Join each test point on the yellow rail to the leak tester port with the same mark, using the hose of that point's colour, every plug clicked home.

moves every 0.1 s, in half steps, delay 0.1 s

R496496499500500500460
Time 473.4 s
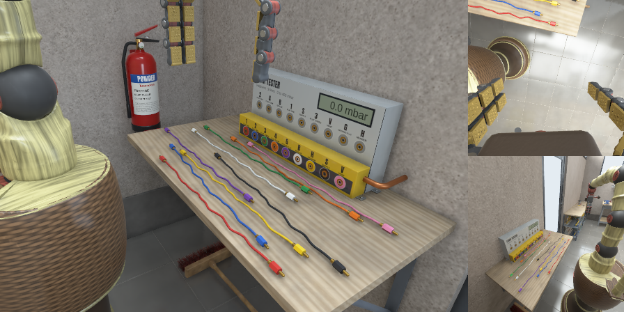C525 R499520363500600500575500434132e409438415

R499504516500496500460
R502514539500492498460
R506528569500486498500
R507536592501480496500
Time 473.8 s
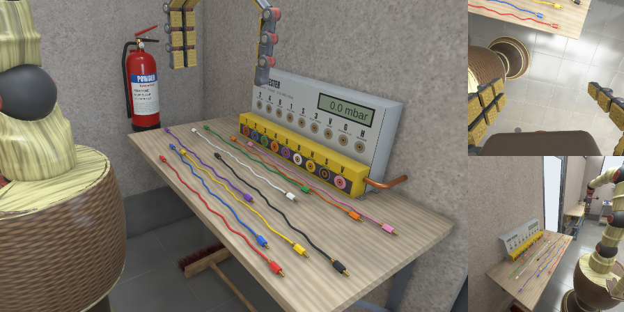C525 R499522368501600500577499437132e408438416

R508544604502478498500
R510544605503478497460
R511546601503478497460
R511546601503478497460
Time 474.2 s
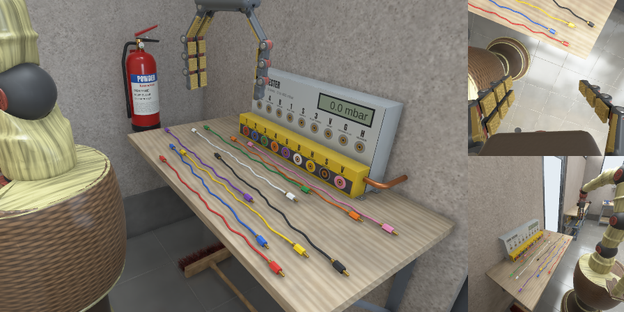C525 R502532389502600500586498449105e405438420

R511544603505478497460
R510544605505478497460
R510546605503478497460
R510546605503478497460
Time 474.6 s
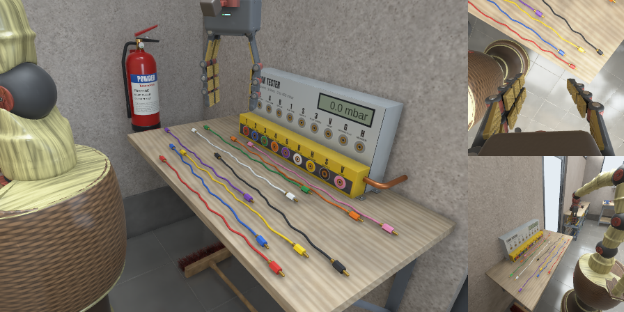C525 R504542410503600501593497464068e405438423

R510546605504478499466
R511544603504478499500
R512544603505478497500
R511546603505478497500
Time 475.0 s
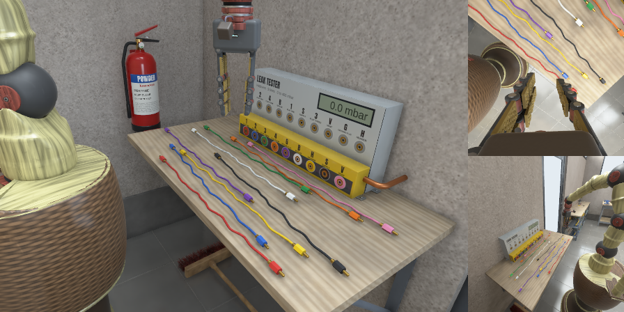C525 R507552432504600503598497479032e409440426

R511546603505478497500
R511544603505478497500
R512544605505478497500
R512546605503478497500
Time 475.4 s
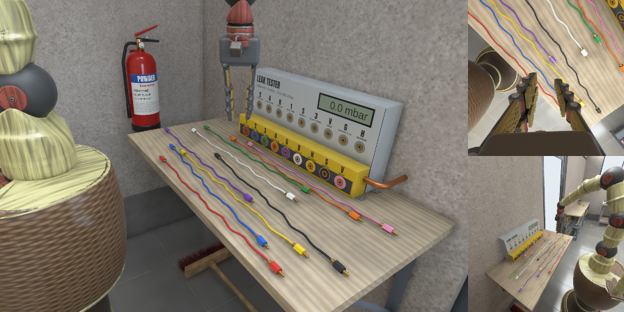C525 R510562453504600505600496494030e416442430

R512546603502478498500
R512546603504478499500
R512546603507478497500
R512546603505478497500
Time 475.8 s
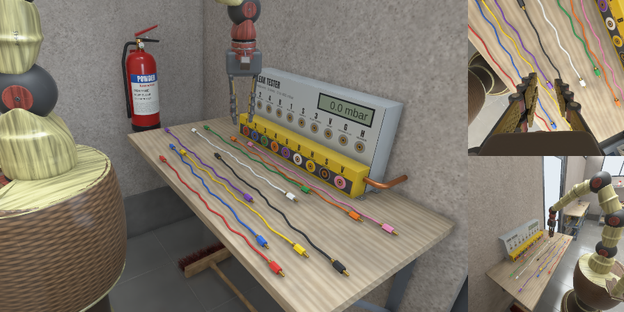C525 R513572474504600507599495510030e426446438

R512546603505478497500
R512546603504476499500
R512546603504478499500
R512546603504478499500
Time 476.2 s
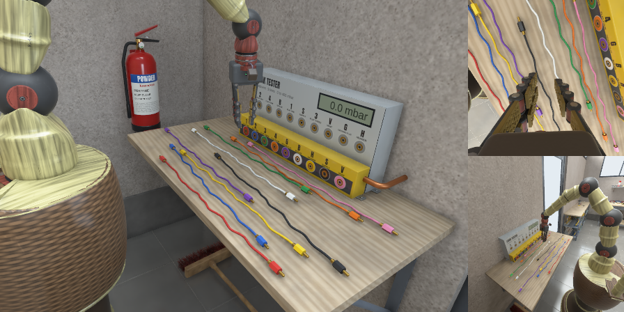C525 R515582496503600509597494525030e436452448

R512546603505478497500
R513546601505478497500
R515546601506478499500
R514546603506478499500
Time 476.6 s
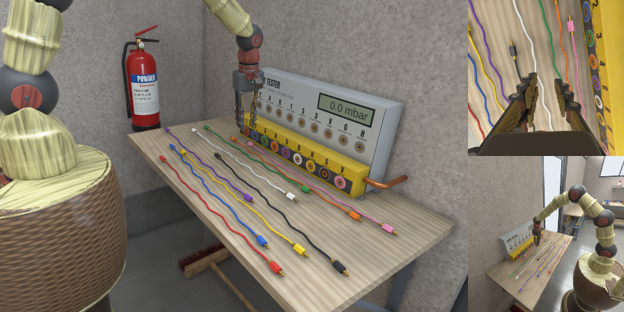C525 R518592517503599511591493540029e444461460

R514546603504478499500
R515546601504478499500
R513542591504480499500
R511532572504484499500
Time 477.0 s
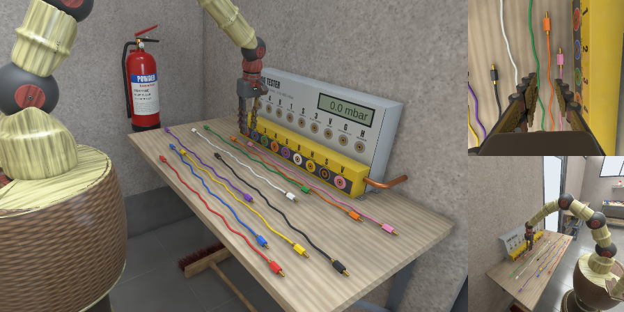C525 R521602538500599513584493554029e452473473

R507518544504490499500
R502504519
hold
R501496496502500498500
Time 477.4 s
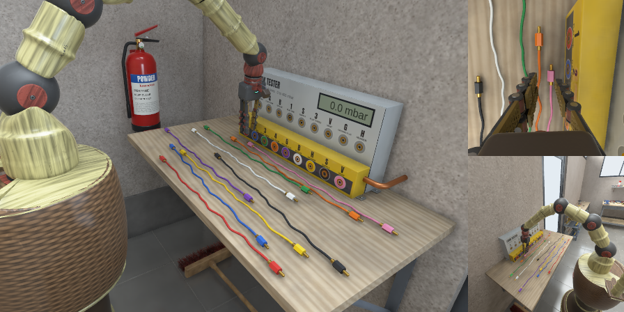C525 R522606547499599515581492559030e455479480

hold
R500500498500500500494
R508512500500502500500
R521534498500504500500
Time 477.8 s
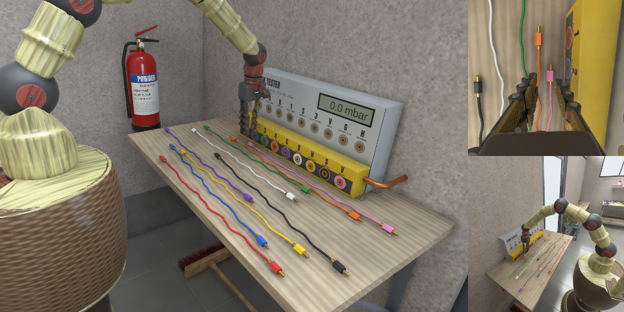C525 R522606547500599515581491559030e455479479

R525560497500506500500
R523576497500506498500
R515568497
R505544497500502498500
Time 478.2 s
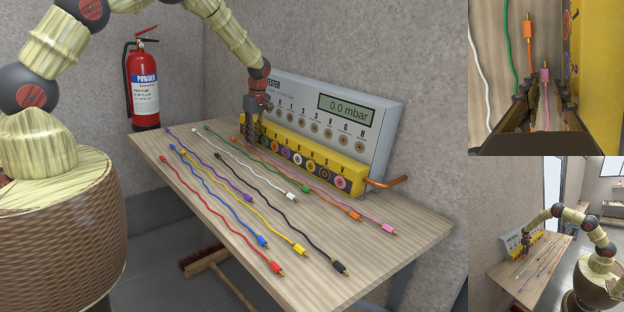C525 R527620547500599515583492556024e461488482

R498518498
R497504497
hold
R498502500500500500476
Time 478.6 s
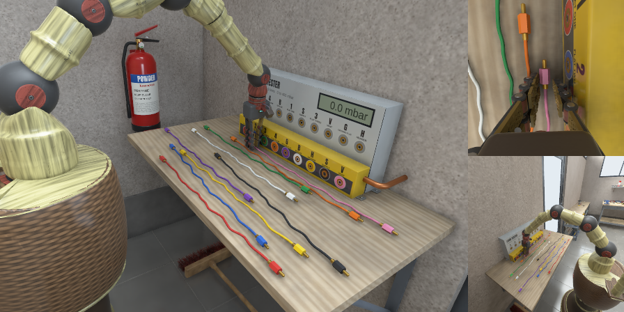C525 R528623547501599515583491555023e462491483

hold
hold
hold
hold
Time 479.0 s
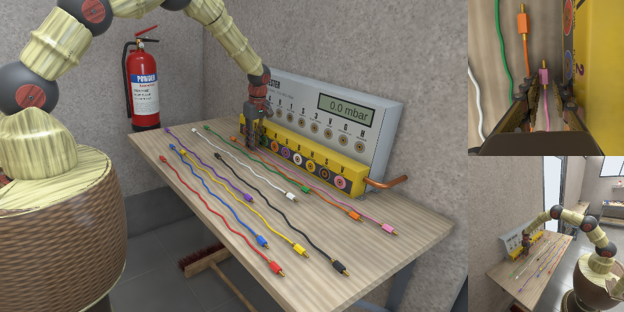C525 R528623547501599515583491555023e463492484

hold
hold
hold
hold
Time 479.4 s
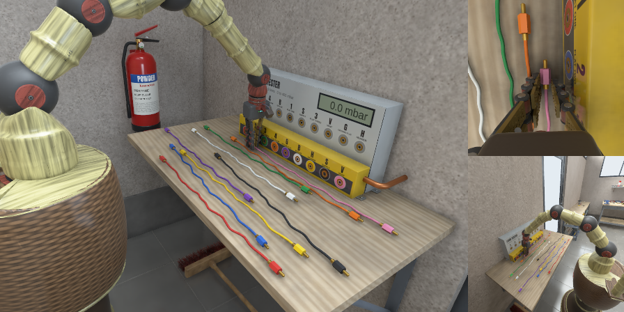C525 R528624547501599515583491555017e463492484

hold
hold
hold
R498472498500504500500
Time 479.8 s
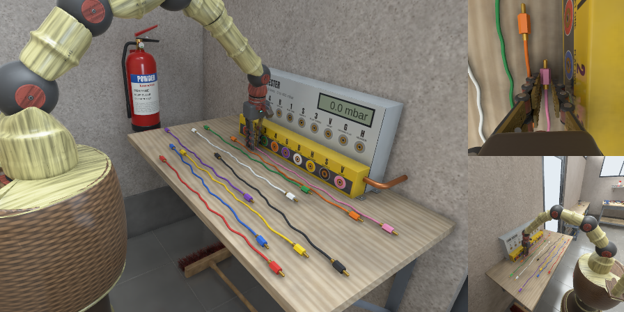C525 R528624547501599515583491555016e463492484

R499444496500510500500
R503424484500522500500
R505428468500532502500
R513442448500538502500
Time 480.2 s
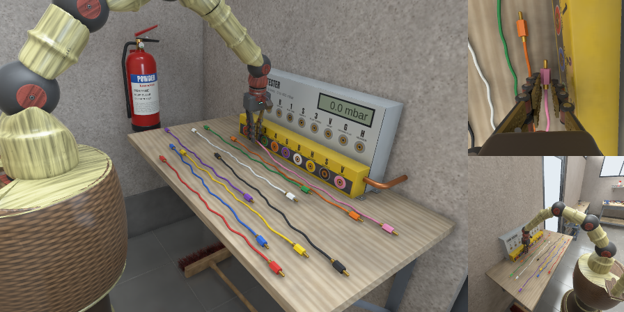C525 R528613545502599515588491546016e460486481

R521454433499540504500
R526462426499540504500
R530462427498540502500
R532462427498540502500
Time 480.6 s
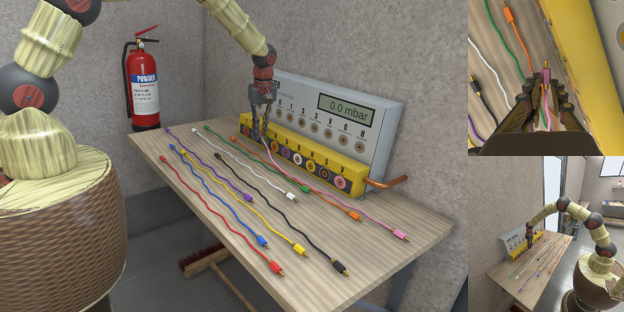C525 R533604532504599514598493519015e458478473

R536462430500540502500
R540460431500540502500
R541462433499540504500
R545460436499540504500
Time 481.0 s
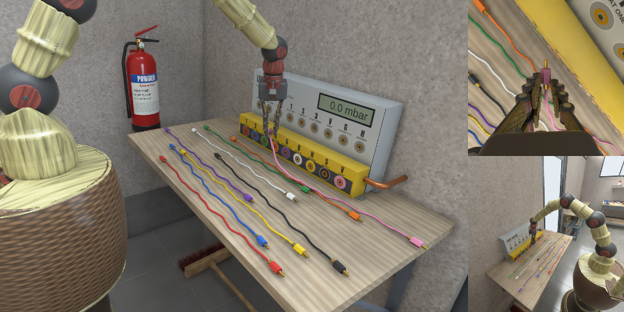C525 R541597517506599512599495490015e459473465

R547460436500540502500
R548462439500540502500
R549462443500540502500
R552462448500540502500
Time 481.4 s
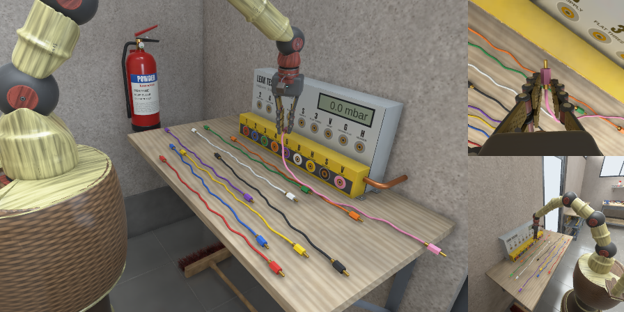C525 R551590504507599511593497462015e462472459

R557462453500540500500
R562468458500540500500
R565474465500540500500
R559496482500540502500
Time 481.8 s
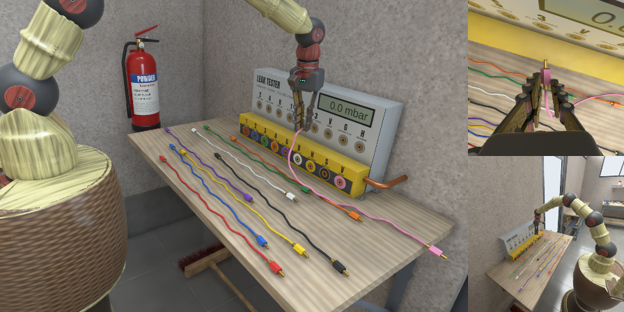C525 R564583495509599509578499437015e466474454

R550520496500538500500
R537538510500530500500
R526540514502520498500
R510524510502510498500
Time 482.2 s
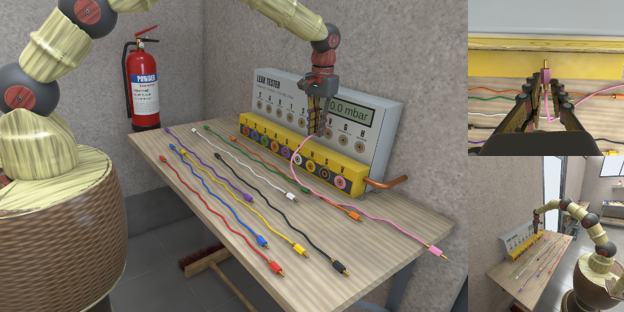C525 R575589495509599507561500420015e474482456

hold
hold
R496494499
R498498500
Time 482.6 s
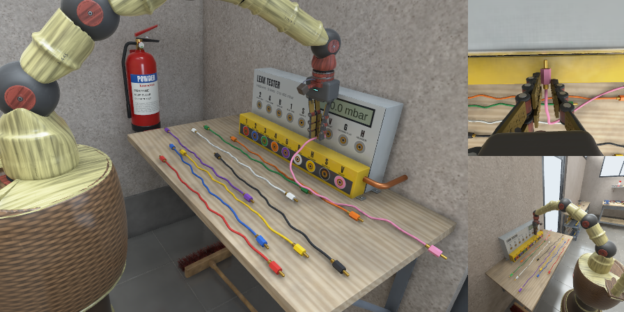C525 R575591495510599507558500419015e476485456

R500498502
R499494504498500500500
R499490506498498500500
R499492506
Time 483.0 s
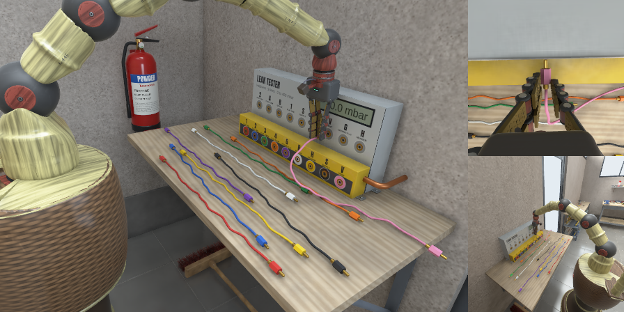C525 R576591496510599507558500419015e476485457

R501494504
R505498505
R510496508
R512496511
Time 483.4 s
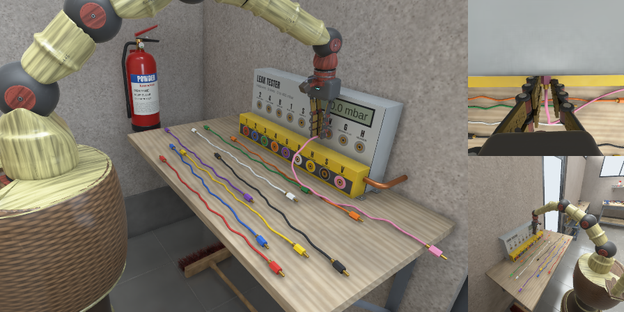C525 R577590497510599507559500419015e477487457

R512494509
R509494506
hold
hold
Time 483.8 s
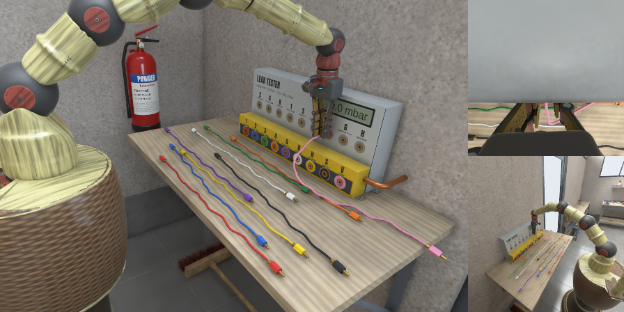C525 R579590499509599506559500419015e479490459

R511492506503500497500
R518492512503500495500
R523488515504500493500
R528486520504500491500
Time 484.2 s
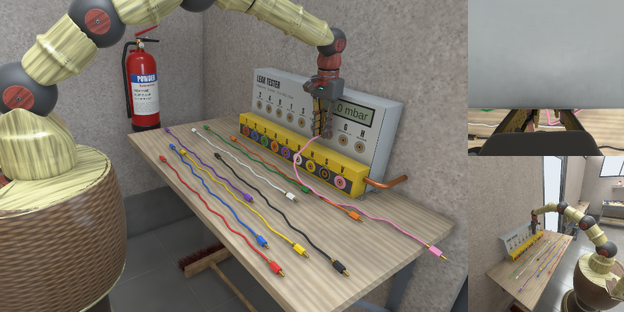C525 R580590499509599507559500420015e480491459

R530484521506500489500
R536482524
R538482525509500488500
R536482524
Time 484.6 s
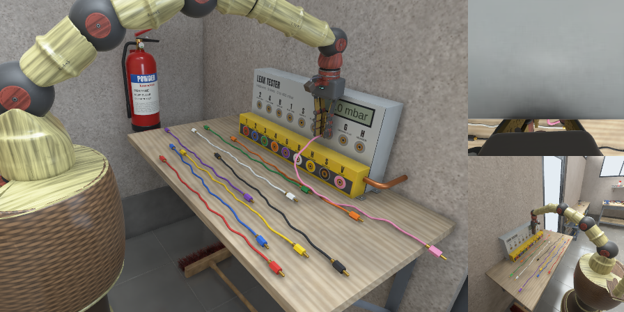C525 R580590500508600506560500420015e482495460

R525486516506500489500
R512490509504502491500
R503492503503502495500
R495496497501502496500
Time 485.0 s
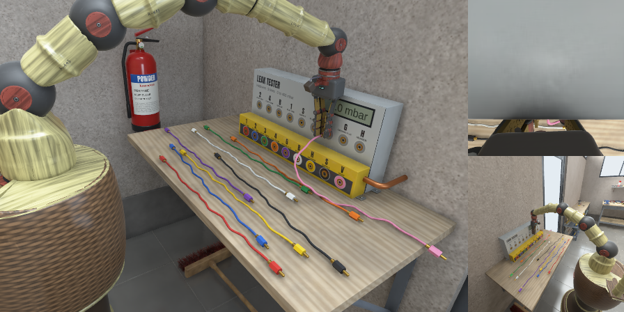C525 R580590500508599506560500420015e481494460

R495496497
R495496497
hold
hold
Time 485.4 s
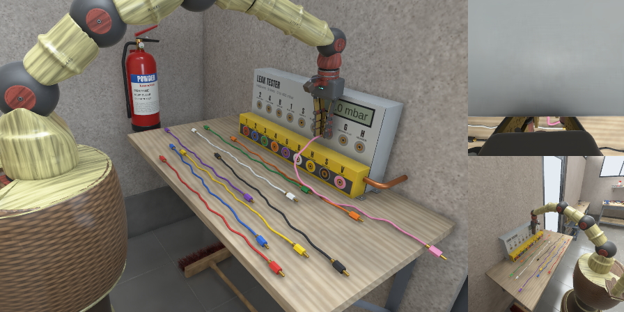C525 R580590500509599506559500420015e480491459

R495496497500502500512
hold
hold
R495496497500500500500
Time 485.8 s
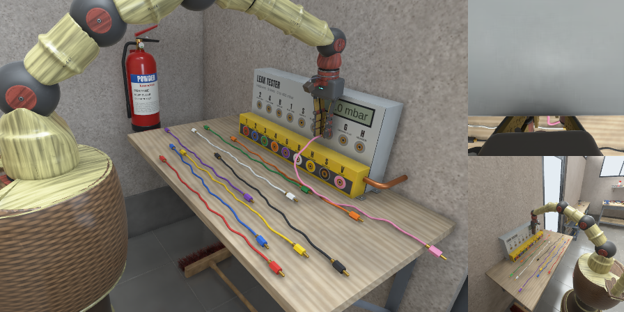C525 R580590499509599507559500419016e479490459

hold
hold
R494482499
R489454496
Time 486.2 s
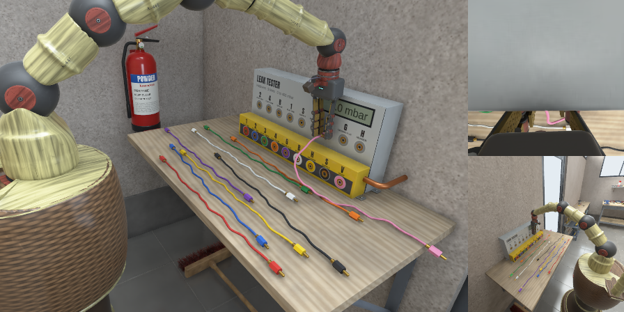C525 R580590499509599507559500419027e479490459

R478434495500490498503
R464434498500476500500
R448460515500464500500
R440494540500460500500
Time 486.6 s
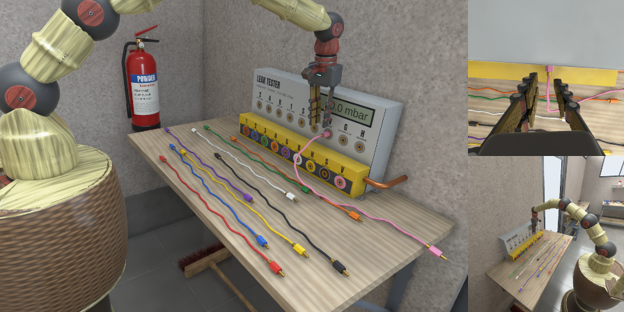C525 R575579499509599508567500426027e475483457

R434520559500458500500
R433526565500458502500
R431524563500460502500
R432522561500460500500
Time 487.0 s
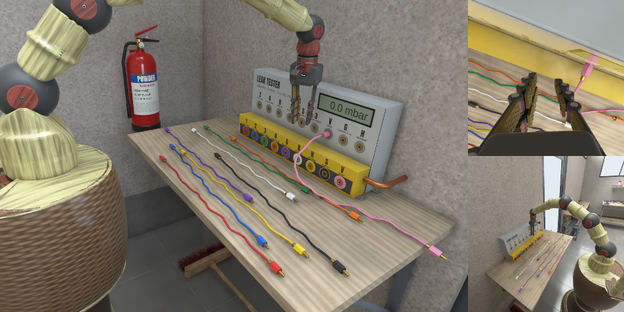C525 R562583510506599510586500449030e469478461

R430524560500460500500
R431522563502460500500
R431526563502460500500
R431526563500458500500
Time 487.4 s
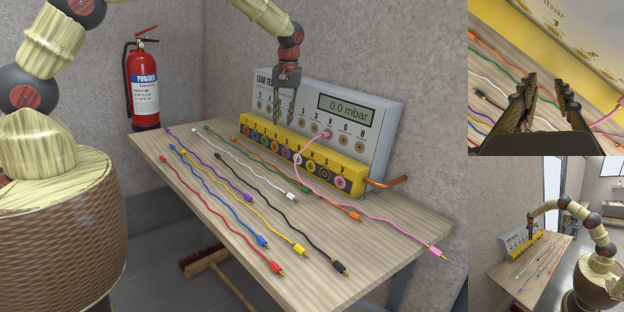C525 R548589523503599511597500476030e464477466

R431524563500458500500
R431524563500460500500
R431524563502460502500
R431524563502460502500
